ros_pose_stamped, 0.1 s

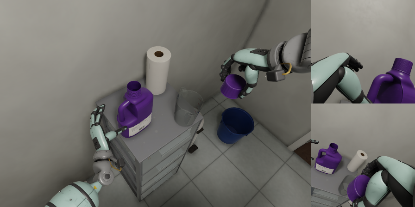R 493 71 438, 0 0 -100, 83 55 0, 51, tips 16 11 125, 24 77 125, 6 76 125, -10 44 55. L 487 430 176, 93 -27 -24, -36 -78 -51, 96, tips 15 12 123, 21 -105 124, 4 -106 125, -13 -107 122. Camera 102 260 838, 59 2 -81, 13 -99 6
right_pose: {position: {x: 0.4935, y: 0.0714, z: 0.4376}, orientation: {x: -0.473, y: -0.881, z: 0.001, w: 0.000}}
right_gripper: {position: 0.0510}
right_thumb: {thumb_x: 0.0156, thumb_y: 0.0106, thumb_z: 0.1245}
right_index: {index_x: 0.0238, index_y: 0.0772, index_z: 0.1253}
right_middle: {middle_x: 0.0058, middle_y: 0.0761, middle_z: 0.1254}
right_ring: {ring_x: -0.0102, ring_y: 0.0437, ring_z: 0.0554}
left_pose: {position: {x: 0.4875, y: 0.4302, z: 0.1764}, orientation: {x: -0.721, y: 0.318, z: -0.610, w: 0.082}}
left_gripper: {position: 0.0960}
left_thumb: {thumb_x: 0.0147, thumb_y: 0.0122, thumb_z: 0.1230}
left_index: {index_x: 0.0210, index_y: -0.1053, index_z: 0.1243}
left_middle: {middle_x: 0.0037, middle_y: -0.1057, middle_z: 0.1254}
left_ring: {ring_x: -0.0130, ring_y: -0.1065, ring_z: 0.1217}

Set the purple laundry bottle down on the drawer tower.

right_pose: {position: {x: 0.4926, y: 0.0716, z: 0.4382}, orientation: {x: -0.473, y: -0.881, z: 0.001, w: 0.000}}
right_gripper: {position: 0.0364}
right_thumb: {thumb_x: 0.0163, thumb_y: 0.0237, thumb_z: 0.1235}
right_index: {index_x: 0.0235, index_y: 0.0716, index_z: 0.1252}
right_middle: {middle_x: 0.0057, middle_y: 0.0701, middle_z: 0.1244}
left_pose: {position: {x: 0.4909, y: 0.4425, z: 0.1647}, orientation: {x: -0.722, y: 0.326, z: -0.610, w: 0.014}}
left_thumb: {thumb_x: 0.0147, thumb_y: 0.0182, thumb_z: 0.1200}
left_index: {index_x: 0.0210, index_y: -0.1113, index_z: 0.1213}
left_middle: {middle_x: 0.0037, middle_y: -0.1107, middle_z: 0.1234}
left_ring: {ring_x: -0.0129, ring_y: -0.1103, ring_z: 0.1199}
